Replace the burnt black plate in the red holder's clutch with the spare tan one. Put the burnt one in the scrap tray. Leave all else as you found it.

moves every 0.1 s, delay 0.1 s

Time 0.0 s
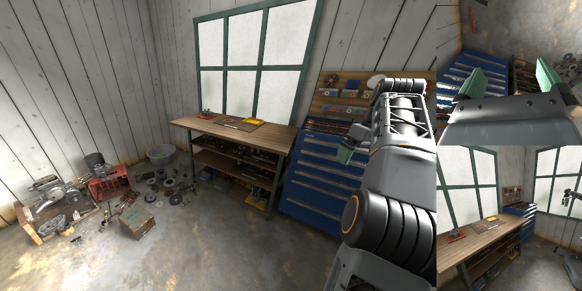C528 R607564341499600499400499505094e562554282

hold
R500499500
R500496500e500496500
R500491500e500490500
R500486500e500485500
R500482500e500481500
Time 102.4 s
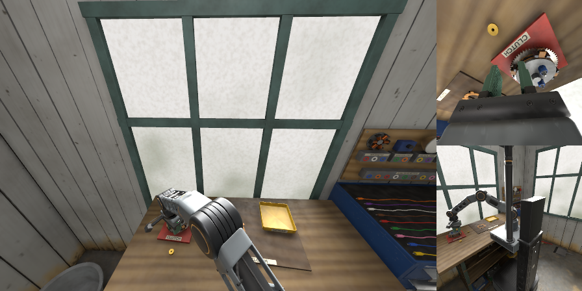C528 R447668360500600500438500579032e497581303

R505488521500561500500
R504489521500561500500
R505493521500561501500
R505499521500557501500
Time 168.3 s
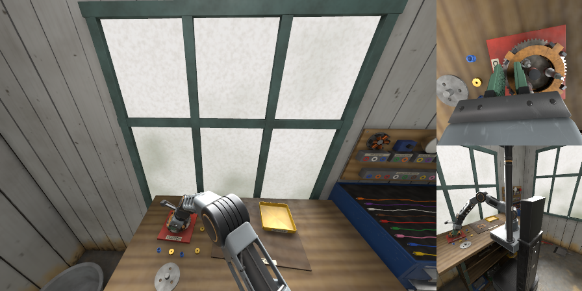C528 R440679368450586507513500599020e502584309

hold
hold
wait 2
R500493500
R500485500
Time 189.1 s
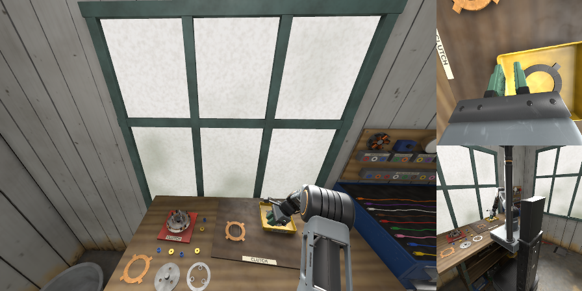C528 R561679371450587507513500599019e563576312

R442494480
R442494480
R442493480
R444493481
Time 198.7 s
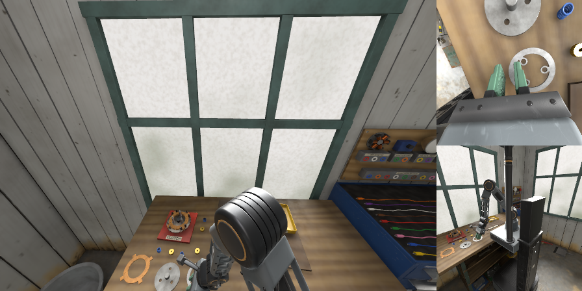C528 R473686311451587508516500599019e511561290

hold
hold
R499506500
R499511500
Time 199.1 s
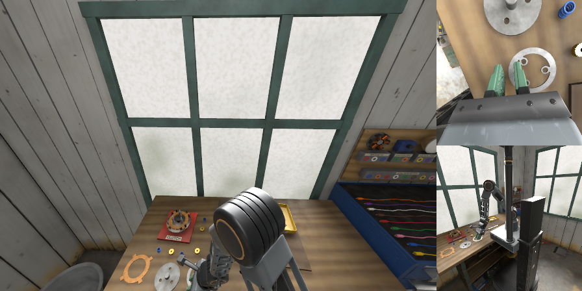C528 R473686311451587508516500599019e511561290

R500513500
R500511500
R500507500
hold
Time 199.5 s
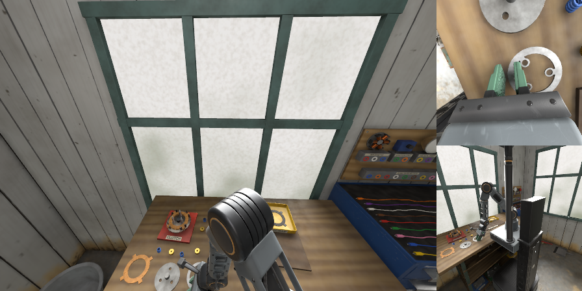C528 R473691311451587508516500599019e508564294

hold
R500501500500500500480
hold
hold
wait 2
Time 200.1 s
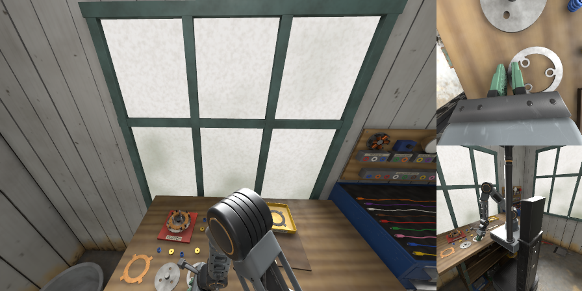C528 R473691311451587508515500599011e508565294

hold
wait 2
R500494502
R498487504
R493479513
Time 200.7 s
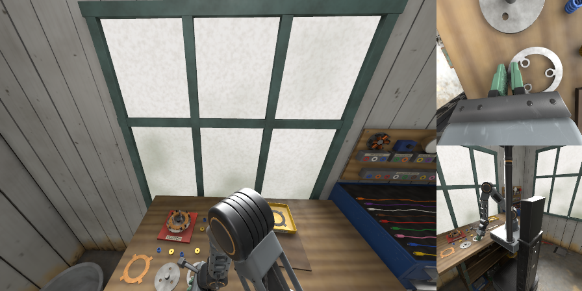C528 R473690311451587507516500599010e509564293

R487475523
R480475535
R475477543501499500500
R473479547
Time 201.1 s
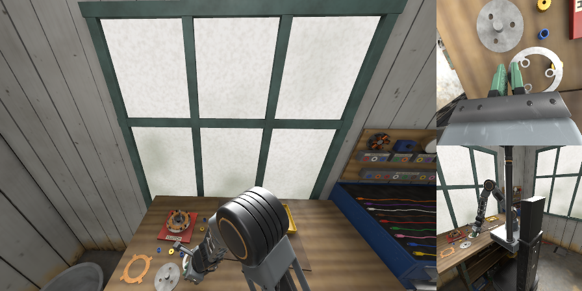C528 R466680322451587507515500599011e512560290

R473479547
R473478547
R473478547
R473479547500499501500
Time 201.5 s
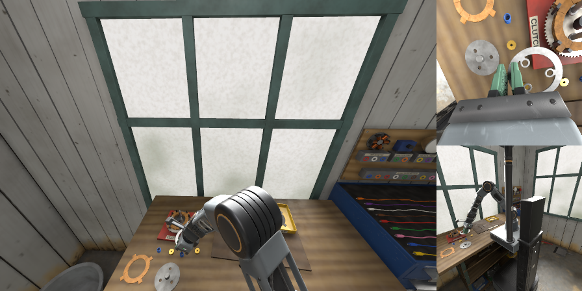C528 R454670345451587507514500599011e511564295

R474480546
R476481543
R478484538
R483495529501500500500
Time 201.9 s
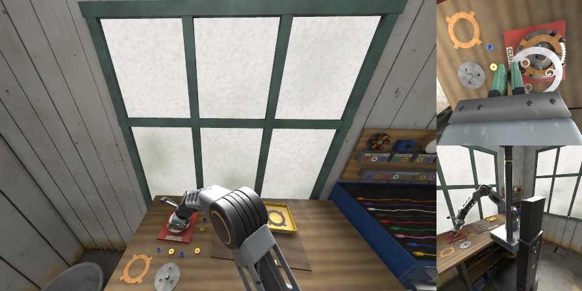C528 R445664361450587506513500599011e508570300

R488506520
R493512511
R497512504
R500508501
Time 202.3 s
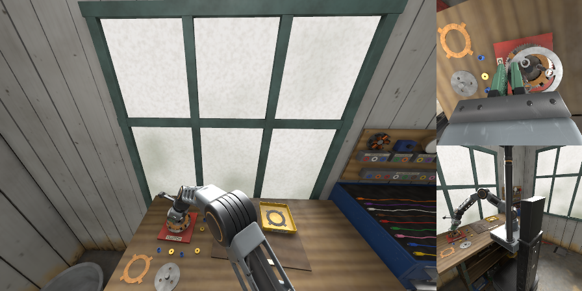C528 R440666368450587506513500599011e505577305

R501503500
hold
hold
hold
R500504499
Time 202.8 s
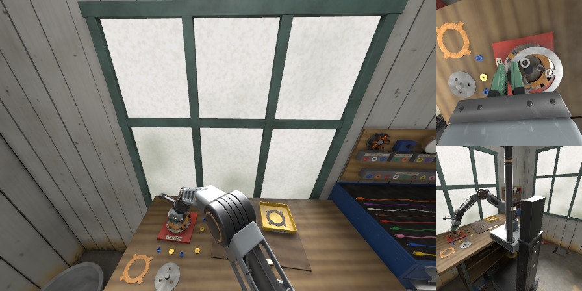C528 R440668369450586507513500599011e505578306

R501509499500499500500
R501512500
R500512501
R500512500
